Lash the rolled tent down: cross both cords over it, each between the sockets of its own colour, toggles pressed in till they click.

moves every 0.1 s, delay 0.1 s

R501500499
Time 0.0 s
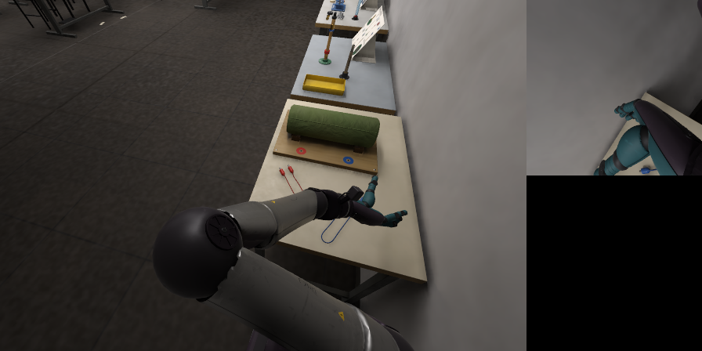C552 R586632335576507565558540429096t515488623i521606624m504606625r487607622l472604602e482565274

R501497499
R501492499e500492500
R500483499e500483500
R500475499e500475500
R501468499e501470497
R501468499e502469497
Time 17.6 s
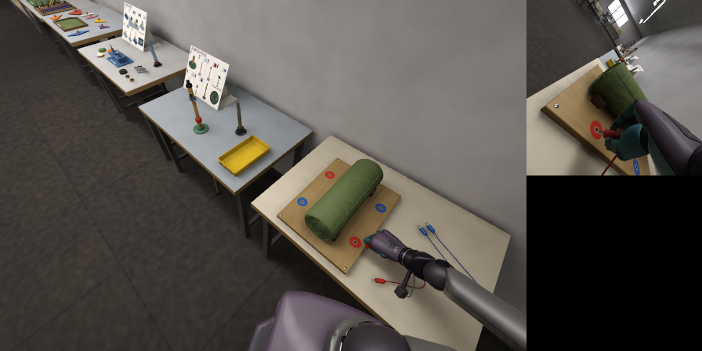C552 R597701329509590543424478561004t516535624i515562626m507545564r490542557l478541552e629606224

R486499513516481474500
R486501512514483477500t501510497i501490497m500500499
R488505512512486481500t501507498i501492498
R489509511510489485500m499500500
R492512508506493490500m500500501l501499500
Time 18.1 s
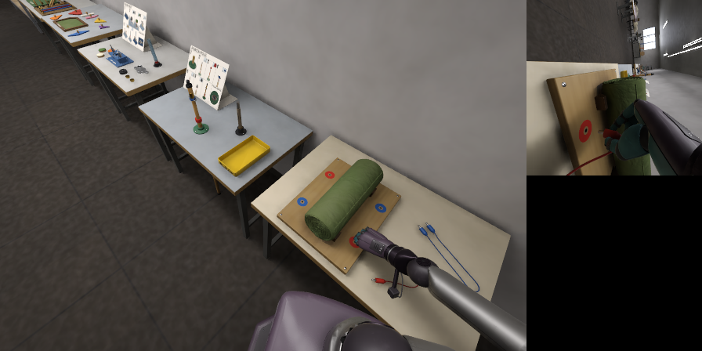C552 R592702335523573564408496538004t516535625i515562626m507545563r490542557l478542551e630614225

R495511505503496494500
R497507502
R498503500
R499501499
hold
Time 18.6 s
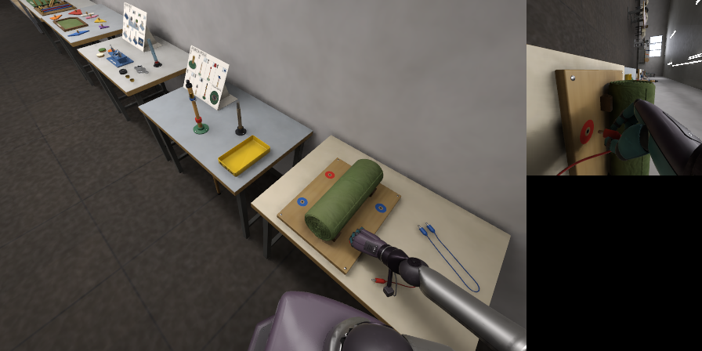C552 R591705337525570567406500535004t517535625i515562626m507545564r490542557l479541551e631617227

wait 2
R500500499
R502501498
R503504497499499500500
R503507497
R502510498
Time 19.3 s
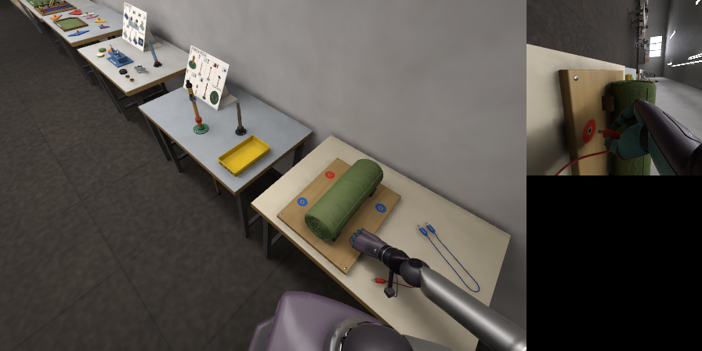C552 R592706336524571566406500534004t517535625i515562626m507545564r490542557l479541551e631618226

R500511499
R499510499
R499509499
R500508500
R500507500
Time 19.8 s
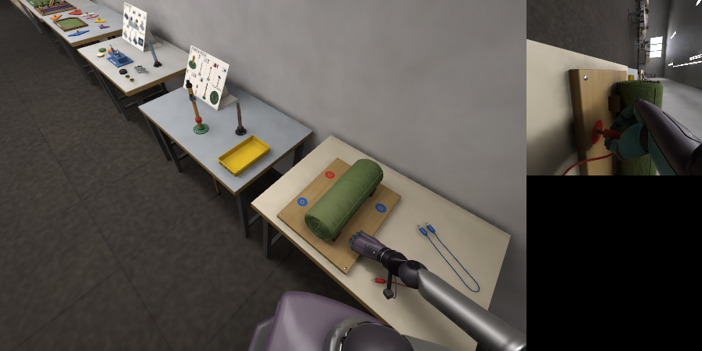C552 R592711336524571566406500534004t517535625i515562626m507545564r490542557l479541551e630622226

R499506500
R499504499
Rt500507498i501491497
Rt501509497i502489496
Rt501510497i502488496m500500499
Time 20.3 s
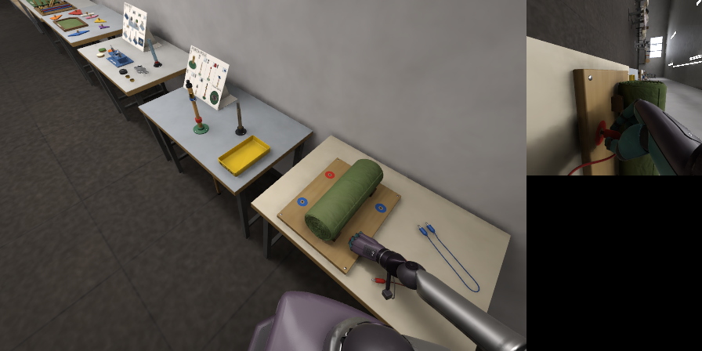C552 R592712336524571566406500534004t516535624i515562625m507545564r490542557l479541551e630624226

R500501500t501512496i502487496l500501500
Rt502514495i503486495r500501499
Rt502515495i503484495
Rt503523491i504476490
R499503500t504532485i506467484
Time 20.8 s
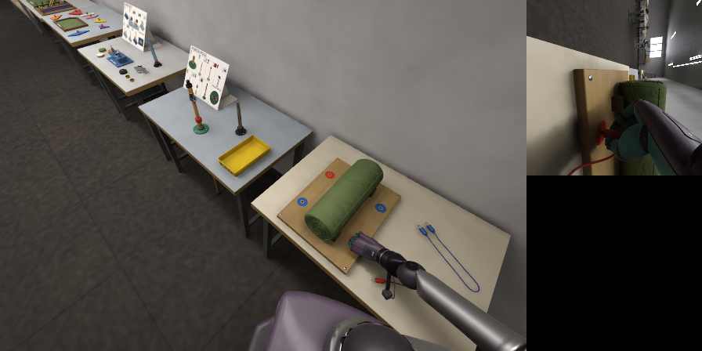C552 R592712336524571566406500534003t516536624i516562625m507545563r490543556l478542551e630624226

R500504500t504532484i506467483
R501506500i507467483
R502508500t505532484
R503509500
R503510500
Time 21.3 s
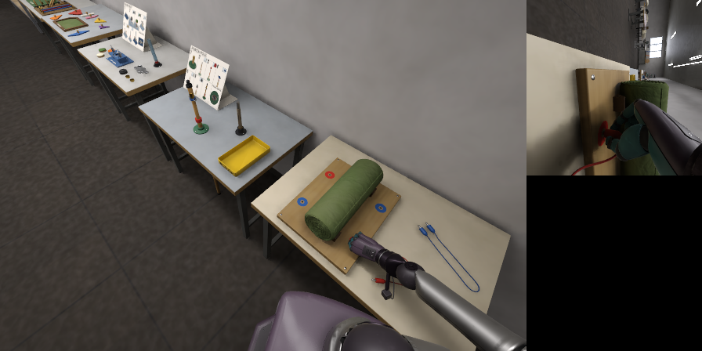C552 R592714336524571567406500534001t515537624i515562625m507545563r490543556l478542551e630626226

R503511500
R503511500
R503510500499501500500
R503508500
hold
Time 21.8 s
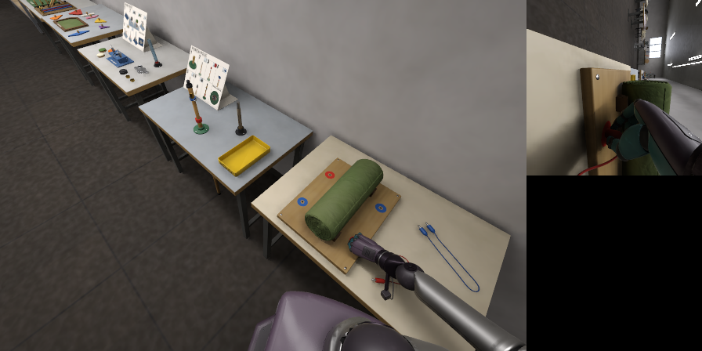C552 R593715336523571567406499534001t514538623i515562625m507545563r490543556l478542551e630628226

R502505500
R500501500
R499499500
R498497500t505531484l500500499
R498497499
R498497499
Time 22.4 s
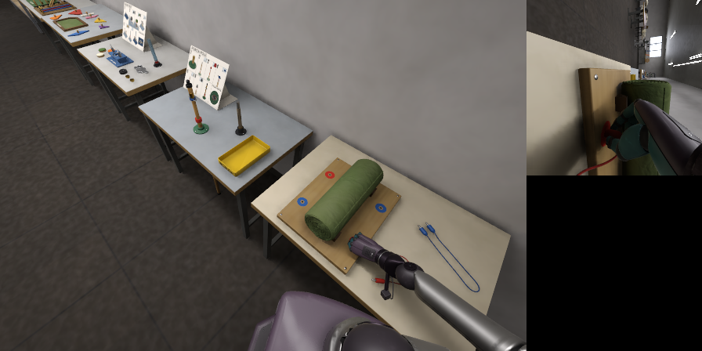C552 R592715336524571566406500534001t515537624i515562625m507545563r490543556l478542551e630626226

Rt503529486i506469486
Rt504532484i507467483
hold
Rt503532484
Rt502525489i505474489
Rt500509497i501491497
R498499499t500499500i500501500
Rt500497500i500503500
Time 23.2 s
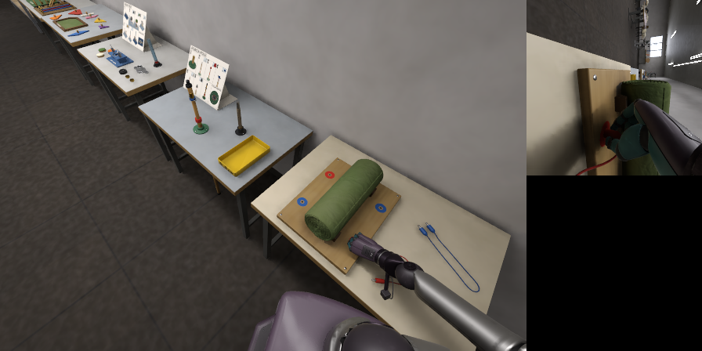C552 R592715336524571566406500534004t515535624i515563625m507545563r490543556l478542550e630625226

R499499499t500496500i500505500
R499498498t500491500i500508500m500498503r500498503l500498504
R499496497t500491500i500503500m500497505r500499503l501497504
R499492492t500495500m499499509r500498506l500499504
R501487485500501501500r500499504l500500502
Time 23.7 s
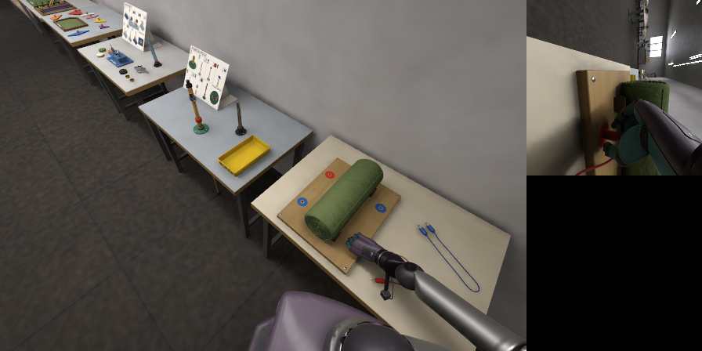C552 R592713335524571566406500534016t515525624i515569625m507542569r490542560l478540554e630624225

R507480471498505504500m500500503l500500502
R514475461494510510500m500500502r500500502
R517477462490517516500m500501502r500500502l501500502
R517483470487523522500m500501502r500500502
R516489478485526525500r500500502l500500502
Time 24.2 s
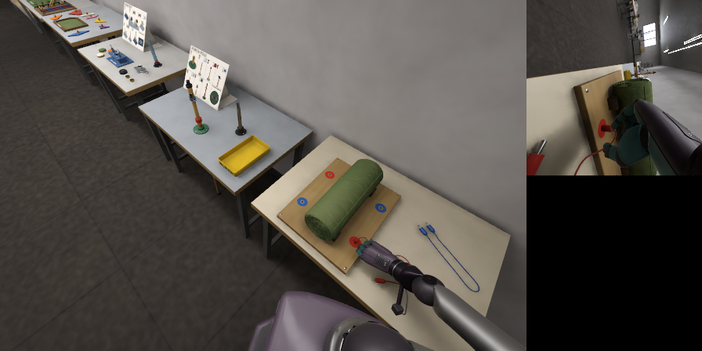C552 R597705321522581554415489551016t515525624i515568625m506543574r490541564l479540557e626613212

R517492481484527526500r500500502l500500502
R518493482484527526500
R519494482484528526500r500499501
R519496482484528526500l501499501
R519498482484528526500
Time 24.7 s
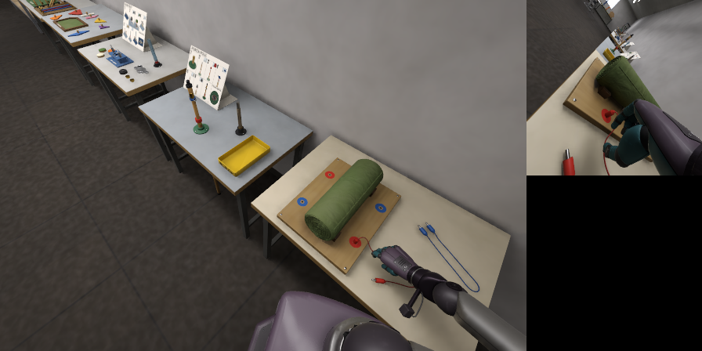C552 R604703312503596527450478584016t515525624i515568625m506543574r490540566l479539559e624600211

R520499483484527526500
R520500483484527526500
R520502483484526525500
R519505483485525523500
R517508484487522520500
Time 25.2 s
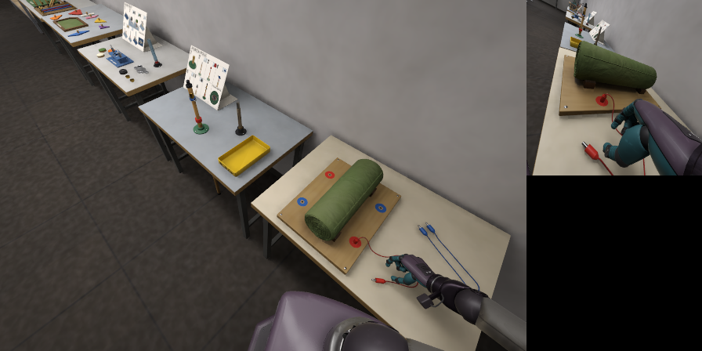C552 R612704304472596509494489599016t515525624i515568625m506543574r490540566l479539560e623590217

R515512485490518516500
R510513489493512511500
R505513493496507506500
R501509496
hold
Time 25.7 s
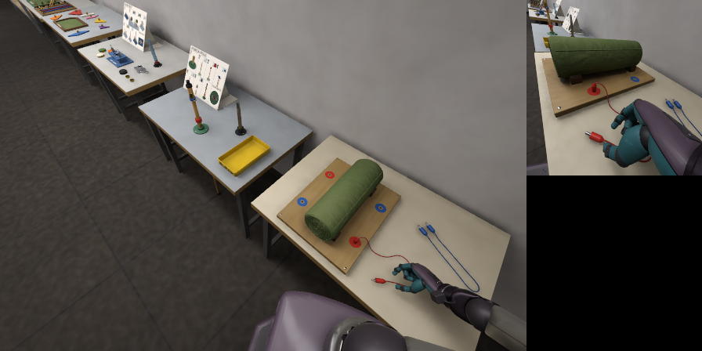C552 R615708299458591506513500599016t515525624i515568625m506543574r490540566l479539560e624591220

R499501499500500500500
hold
hold
R496505502500500504500
R492511504501500510500
R488521505503500520500e513534513
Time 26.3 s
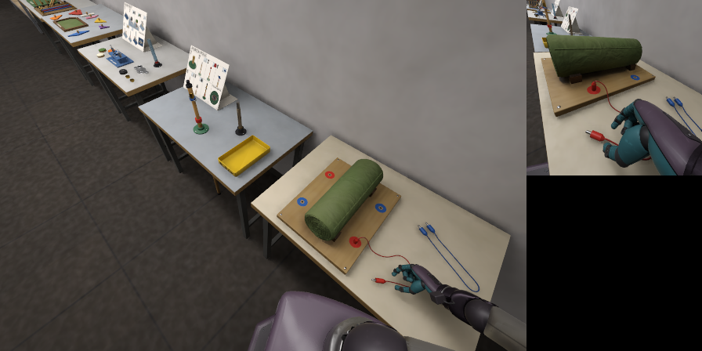C552 R614710300454589506513500599016t515525624i515568625m506543574r490540566l479539560e626593221

R487527506504500527500
R487529505503500525500
R488526504502500517500
R491518501
R494511500
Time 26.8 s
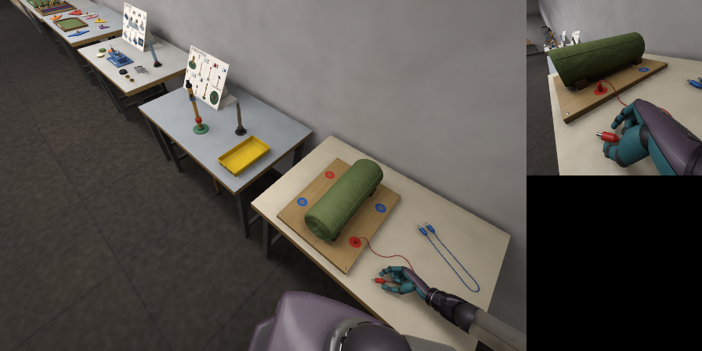C552 R608721302430571509513500599016t515525624i515568625m506543574r490540566l479539560e630611226

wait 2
Rt499500500
hold
Rt498500500i499500500
hold
R499502500t499504500i500495500
R499503500
R499504500t499505500i500495500
R499504499t499504500i500494500
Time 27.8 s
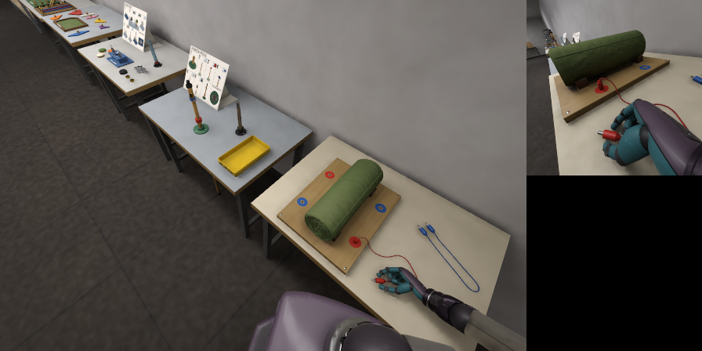C552 R608722302430571510513500599012t516528624i516566626m506543574r490540566l479539560e630612226

Rt499504500i500494500
Rt498504500i500493500
Rt498505500i500492499
R498504498499500500500t498505500i500491499
R498500498t499501500i500494499
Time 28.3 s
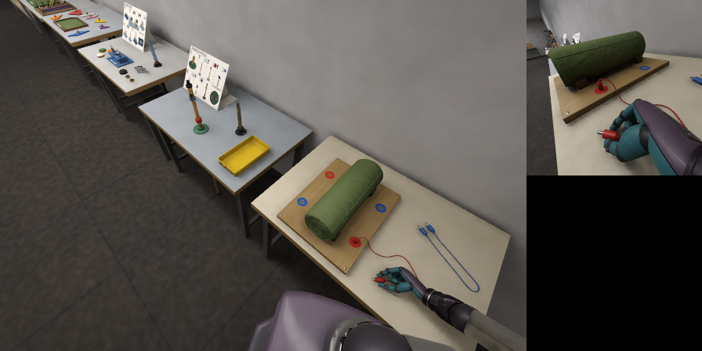C552 R608722302430571510513499599005t517532625i516562627m506543574r490540566l479539560e630613226

R498491500t499506498i501489497m500500499r500500499l500500499
R497476504t500512495i502484494m500500497r500500497l500500497
R496458513498499499500t501516494i503484494
R494445523496495499500t501512497i501491497m500500497r500500497l501500497
R491439535493491499500t501510497i501492497m500500497r500500497l501501497
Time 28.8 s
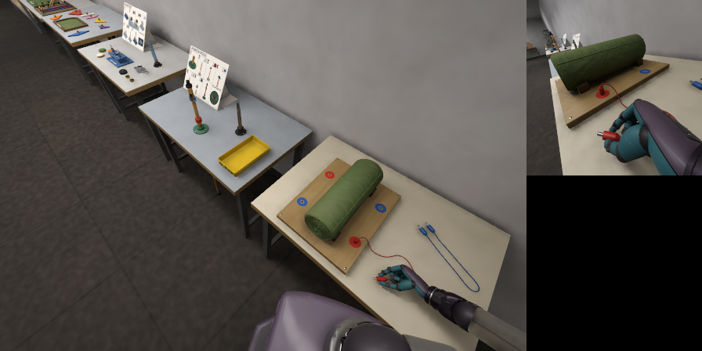C552 R607713304430571508513501599004t515532624i516558626m506543571r490540564l479539557e629601229

R487438545488487498500t501512497i501490497m500500497r500500497
R484440552484484497500t502513496i502488496m500500497r500500497l500500498
R482444556480481494500t502514495i503486495m500500497r500500497l500500498
R480447558478480491500t502516495i503484494m500500497l500500498
R477450560477480487500t502517495i503483494m500500497r500501498l500501498
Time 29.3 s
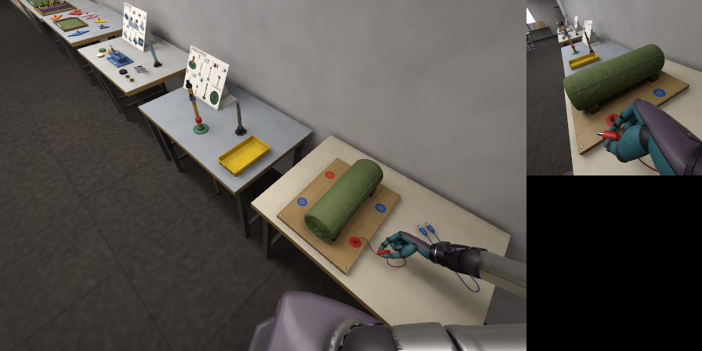C552 R602688323435573478492522597004t516533624i516559626m507544567r491540559l479540553e620574262

R473453562477481483500t502516495i502485494m500500497
R469458563479483480500t502511497i501489497m500501498r499501499l500501499
R464463564481484477500t502509497i500491497r499501499l500501499
R459470565484486474500t501508498
R455476565487487471500t502509498r500502499
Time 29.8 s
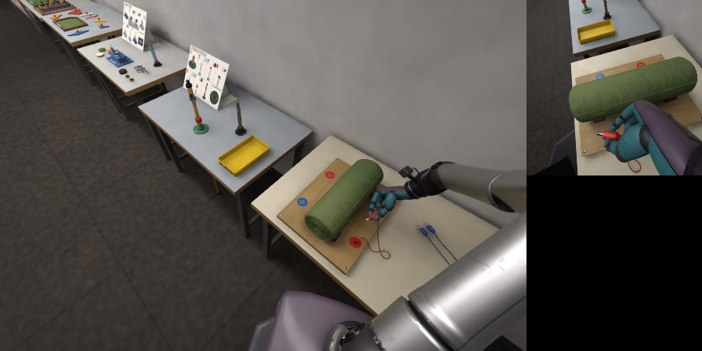C552 R592669348466573441479555580004t516533624i516560626m507545563r490541557l478541551e593562294

R452484565492489468500t501511497i501489497
R450490564496490467500t502513496i502488496
R450496564501490467500t501515495i502486495
R452499564505490467500t502516495i503484495
R456503565510491467500t502517494i503483494
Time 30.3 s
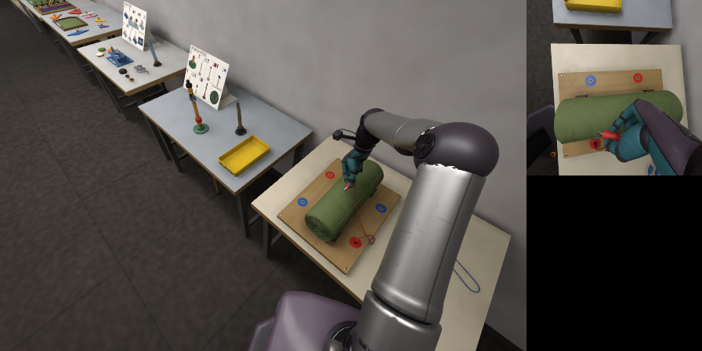C552 R574664376510572432497569573004t516533624i516559626m507545563r490542556l478541551e563566315

R460506566515491468500
R470513566520490470500l500501500
R482522564524489473500r500501499
R499531557526489477500
R515539547527489481500
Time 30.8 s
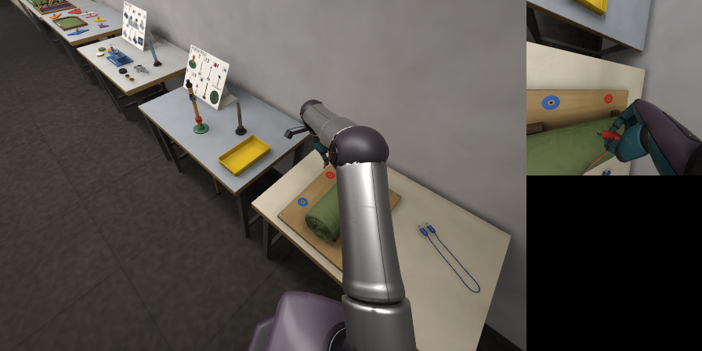C552 R562668405551573454513546588004t516533624i516559626m507545563r490543556l478542551e538581325

R528545535527489485500
R536550525525489488500
R538552517521490492500
R538553512516491495500
R532551507512493497500
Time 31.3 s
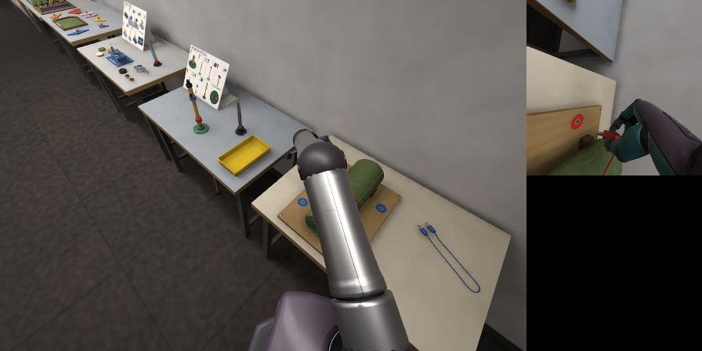C552 R574687421570571489505509599004t516533624i516559626m507545563r490543556l478542551e528595328

R526547503
R517538500504497499500
R512527498502499500500t501514496i502485495m500500499
R507516498t501509498i501490497
Rt501508498i501491497m500501500
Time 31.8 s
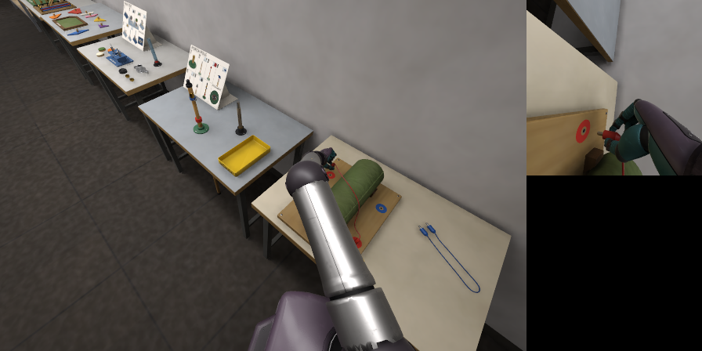C552 R582704424571570499500501600004t516533624i516559626m507545563r490543556l478542551e526610330

Ri501492497m500500501r500500501l501499501
Rr500499501
R501500498
hold
hold
hold
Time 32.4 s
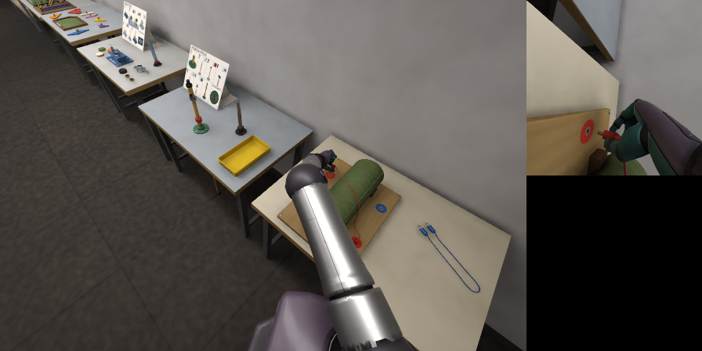C552 R582705424571570500500500600005t516532625i516560626m507545563r490542557l479541552e526611330

R501499498
R502498498
R502498498
hold
hold
hold
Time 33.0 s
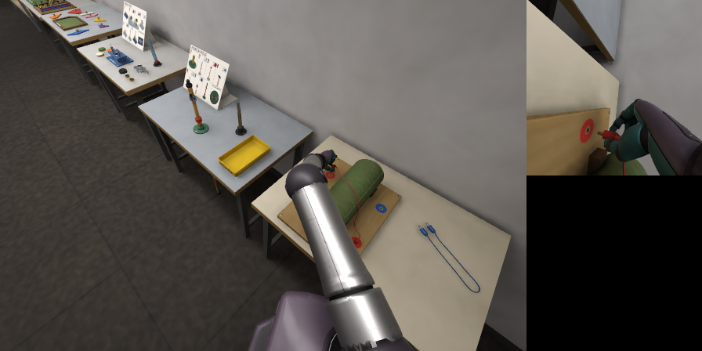C552 R583705423571570500500500600005t516532625i516560626m507545563r490542557l479541552e526611330

R500504498
R500508498499500501500
R500511498498500501500
R501511499
R500510499e509507502
R500509498e507507502
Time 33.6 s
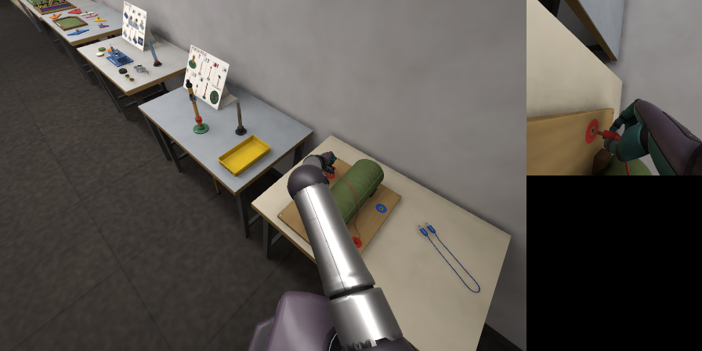C552 R582709423571571498500502600005t516532625i516560626m507545563r490542557l479541552e528613331

R500507499e506506501
R501506499e503508501
R500505499e501507500
R500504498
hold
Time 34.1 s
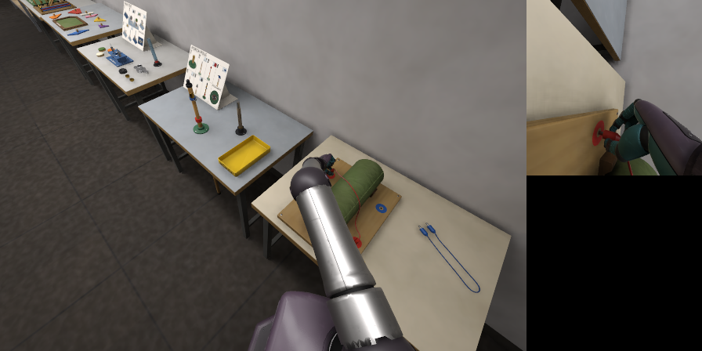C552 R582712423571571498500502600005t516532625i516559626m507545563r490542557l479541552e529615331

Rt501511497i502490498
Rt501512496i502488497
Rt501514496i502486496r500501499l500500499
Rt502515495i502484494
Rt503516495i503483494m500500499
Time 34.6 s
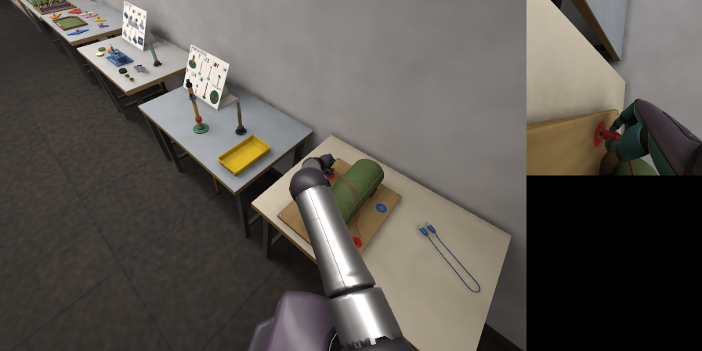C552 R582712424571571498500502600004t515534624i515560627m507545563r490543557l479541552e529615331

Rt504525490i505474489m499500500
R501503498t505534484i507466482l500500501
R501505497t505534483
R502507496t505534483i507465481l500501500
R502508495m501500499
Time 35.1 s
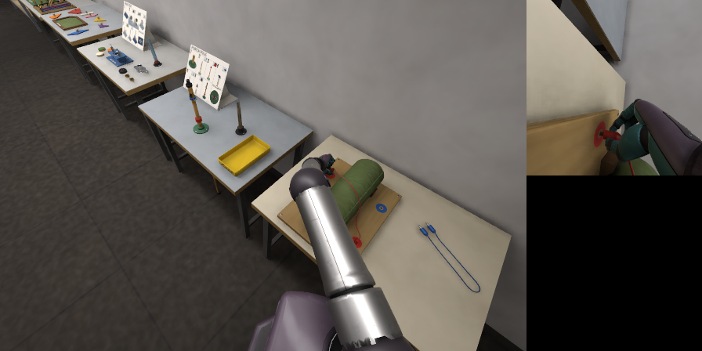C552 R582712424571571499500502600002t515535624i516559626m506545563r490543556l478541551e529616331

R503510494
R503510494
R503512494
R503513495
R504514495
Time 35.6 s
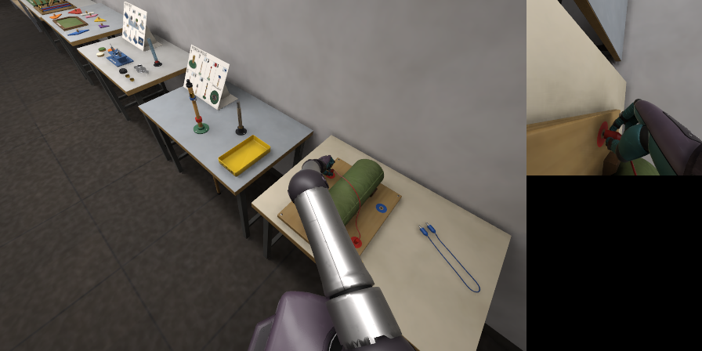C552 R582714424571570499500501600002t514535623i515560626m507545562r490543556l478542551e528618332

R504513495t505532484i507463480
R504512495
R504509495
R503505497
R503503498
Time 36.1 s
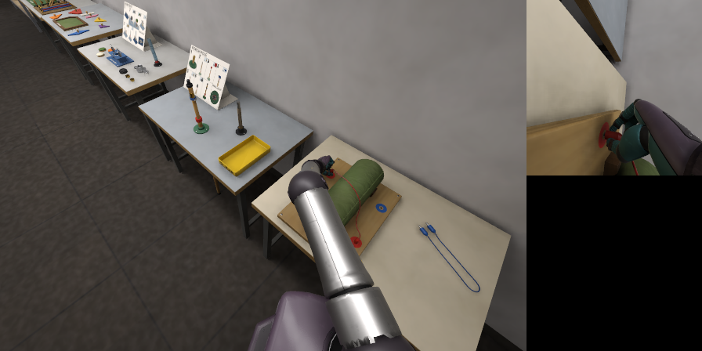C552 R582714424571570499500501600002t513535623i516560626m507545562r490543556l478542551e529618332

R502501499
R502500499
hold
hold
hold
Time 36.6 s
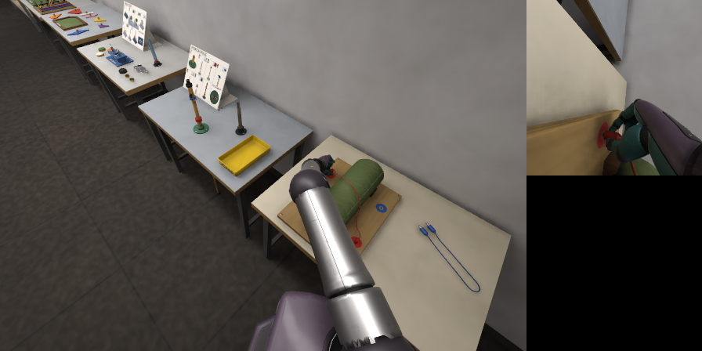C552 R582713424571571498500502600003t514534624i516559626m507545562r490543556l478542551e529617332

Rt502518494i503481493
R502502498t499500500i500499500
Rt500498500i500502500
Rt500496500i499504500
R502498497501500500500t501492500i499510499m500500502r500499502l500499501
R501494496502500500500t501491500i498510499m500499507r500500504l501498505
